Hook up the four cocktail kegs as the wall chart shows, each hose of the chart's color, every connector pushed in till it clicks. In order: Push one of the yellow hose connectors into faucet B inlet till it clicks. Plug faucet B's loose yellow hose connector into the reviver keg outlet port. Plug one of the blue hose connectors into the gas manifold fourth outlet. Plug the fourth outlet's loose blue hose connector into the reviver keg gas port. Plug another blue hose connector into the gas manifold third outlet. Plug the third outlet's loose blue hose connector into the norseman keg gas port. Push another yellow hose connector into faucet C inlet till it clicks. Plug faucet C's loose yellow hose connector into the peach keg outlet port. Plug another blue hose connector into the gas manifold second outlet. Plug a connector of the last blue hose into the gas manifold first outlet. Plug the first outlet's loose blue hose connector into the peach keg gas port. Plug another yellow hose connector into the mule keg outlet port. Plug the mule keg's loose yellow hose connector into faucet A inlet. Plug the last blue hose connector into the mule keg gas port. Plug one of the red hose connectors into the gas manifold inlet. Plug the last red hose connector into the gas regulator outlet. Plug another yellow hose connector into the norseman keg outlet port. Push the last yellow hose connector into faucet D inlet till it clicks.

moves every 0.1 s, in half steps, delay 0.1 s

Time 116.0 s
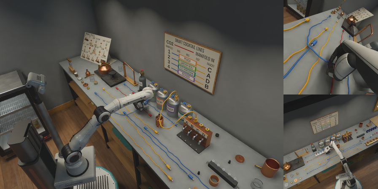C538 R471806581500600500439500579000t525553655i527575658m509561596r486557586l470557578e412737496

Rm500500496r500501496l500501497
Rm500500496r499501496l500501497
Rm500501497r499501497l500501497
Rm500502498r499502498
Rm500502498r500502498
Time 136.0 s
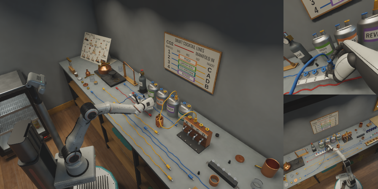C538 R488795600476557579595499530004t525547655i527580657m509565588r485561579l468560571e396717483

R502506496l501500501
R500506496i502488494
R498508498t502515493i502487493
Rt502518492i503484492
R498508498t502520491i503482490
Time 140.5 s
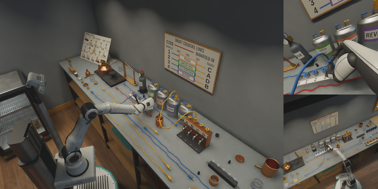C538 R488795600475555580596500530004t525547654i526580657m509564588r485562579l468559572e397717483

R500498496t502514495m500500501r500499500
R500502496496500502500t502516493i503485492
R498504498t502515494i503486493
R498504498t502512495i502489494
R498506498
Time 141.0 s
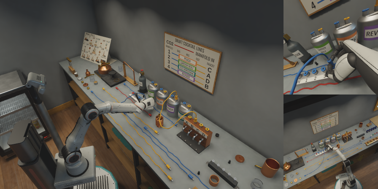C538 R488796599473557578595505530004t525547654i526581657m509564589r486561579l468559572e397717483

R498504498
R498502498
hold
hold
R500502498t502515494i503486493
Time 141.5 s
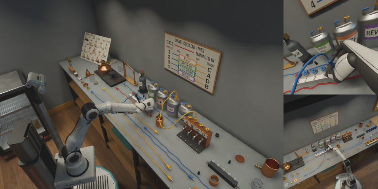C538 R488796600473557578595504530004t525547654i526581656m509564589r486561579l468559572e398718484

R500506498t502517492i503484491
Rt502520491i503482490
Rt502522490i504480489
Rt503524488i505478487
Rt503525488i504477486
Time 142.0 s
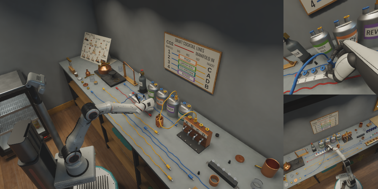C538 R488797600473557578595504530004t525547654i526580656m509564589r486561579l468559572e398718484

hold
R498504496t503528486i505475484l501500501
R498510496t504532483i507471481
R496516498i507471480
R496522498t504532482
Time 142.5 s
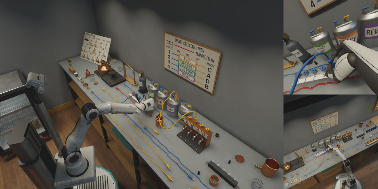C538 R488797600473557578595504530003t526548654i526580656m509564589r486561579l469559572e398718484

R496526498i507470480
R498516496
R500508496
R500506496
hold
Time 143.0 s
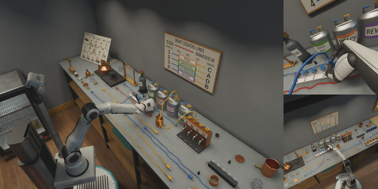C538 R488798600473557578595504530003t526548654i526580656m509564589r486561579l469559572e398718484

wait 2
R500502498t502522490i504479488
R498498498t500505498i501494498
Rt500499500i499500500l500500501
R498498498i499501500l500500501
R498492498502500496500t501499499i500502499l501500500
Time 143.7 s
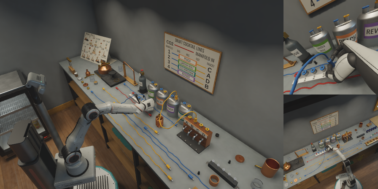C538 R488798600473557578595504530006t525545654i526581657m509564589r486561579l468559573e398718484

R498484500505500489500t500499499i500502499l501500500
R498478500507500487500t500496500i499507500m500499504r500499502l501499502
R500480498505500489500m500499508r501495505l502496504
R500488498t499497501m500499508r500497508l501497507
R500494498502500498500t499500501i500501500m499500509r500499505l501499505
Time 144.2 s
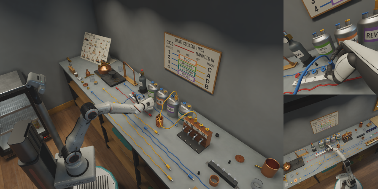C538 R488795600478556579595496530013t525541654i525589657m509563595r486557583l469556576e396717483

Rm499499508r500500503l501500503
Rt500503500m500500503r500500503l501500502
Rm500500503l500500502
Rt500503500i500499500m500500503r500500503l500500503
Rr500500503
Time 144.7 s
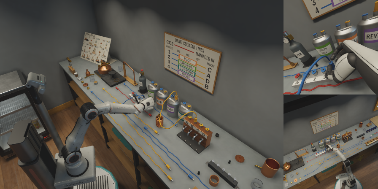C538 R488794600478556580595495530012t525543655i525590657m509562603r486557589l469556581e396717483

Rr500500503l501500502
Rr500500503l501500502
Rt500502499
hold
hold
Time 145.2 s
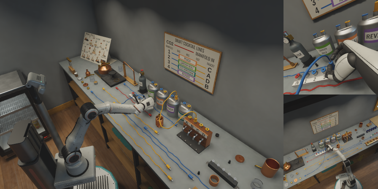C538 R488794600478556580595495530010t525544655i525589657m509562605r486557594l470556585e396717483

hold
hold
Rt500499500i501495500
hold
Ri501494500
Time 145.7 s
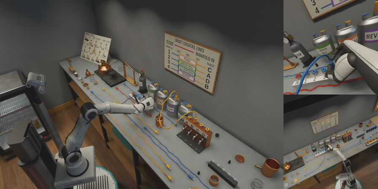C538 R488794600478556580595495530009t525544655i525587657m509562605r486557594l470556585e396717483

Ri500495500
Ri500495500
Ri500494500
Rt500502500i500499499
Rt501513495i502490494m500500498r500500498l500500498
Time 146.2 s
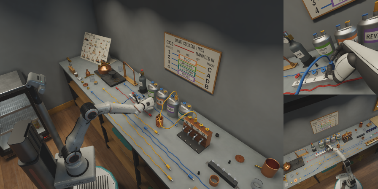C538 R489794600478556580595495530007t525543655i526580658m509562605r486557594l470556585e396717483

Rt503526488i505480486m500500495r500500496l500500496
Rt504534482i506471479r500500496l501500496
Rt504532483i506472480m500500495r500500496l501501496
Rt504532483i506471480m500500496r500500496l501501496
Ri506471480m500500496r499500496
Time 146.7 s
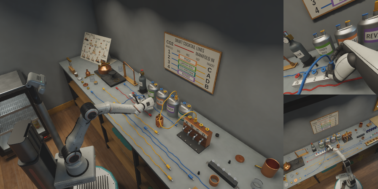C538 R488795600478556580595495530002t525547653i527579656m509562599r486557588l470556579e396717483

Rm500500496r499501496l500501497
Rm500500496r500501496l500501497
Rm500500496r500501496l500501497
R500500498m500501496r500501497l500501497
R500506498
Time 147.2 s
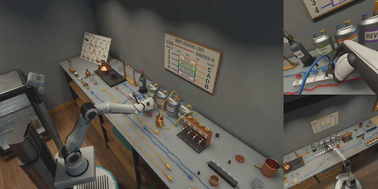C538 R488795600478556580595495530002t525547654i526579656m509562592r486558582l469558574e396717483

R498516498m500502498r499502498l500501498
R498524496
R498532496
R496538496498500500500r500502499
R494542497
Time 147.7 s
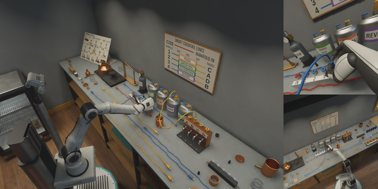C538 R488796600478556580595494530003t526548653i527579655m509564589r486560580l469559572e397717484

R491540495
hold
R498534496
R500528496
R502512498
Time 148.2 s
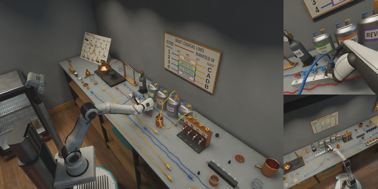C538 R488797600479556580595494530002t528549652i527580655m509564589r486561579l469559572e397717484

R502504498
hold
hold
R500500496t501525489i505475485
R500498496t500510496i502490495
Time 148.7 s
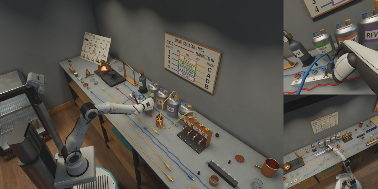C538 R488796600478557580595495530002t527548652i526580656m509564589r486561579l469559572e397717484

Rt500499500i500499500
R500498496t500499499i500500499
R501498492t500499499i500501499
R502496486t500499499i500502499
R505492473t500496500i500505500m500499502r500499501l500499501
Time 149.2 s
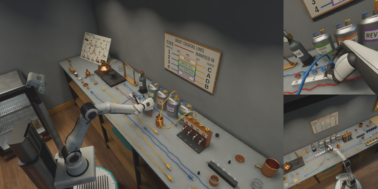C538 R488796599478557580595495530007t527545653i526582656m509564589r486561579l469559572e397717483

R508488461t498490502i498514500m500499507r500498506l501498505
R514484442t497492501i498511500m500499508r500498505l502496506
R518484430t498498501m500500509r500498508l501498507
R511490451t499502500m500499508r500500505
Rm500499506r500501505l501499504
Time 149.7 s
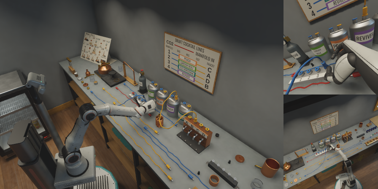C538 R492793586479556580596495529021t525537654i524595656m509563600r486558588l469555579e396714477

Rm500499504r500500503l501500502
R498500500r500500503l501500503
Rr500499502l500500502
Rl500500502
R497500508r500499502
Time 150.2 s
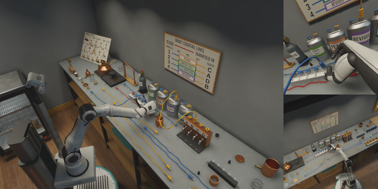C538 R492793585478556580595495530019t525538654i524595656m509561605r486558593l470555584e396714477

R493502525t500508498i501493497m500500498r500499499l500501499
R488506538t499502501i500498501m500501500r500499501l501500500
R488504540t500505499i501495499m500500499r500500499l501500500
R488504536t502515495i503486494m500500497r500501497l500501497
R491502529t500499500i500498500m500500501r499500500l500500501
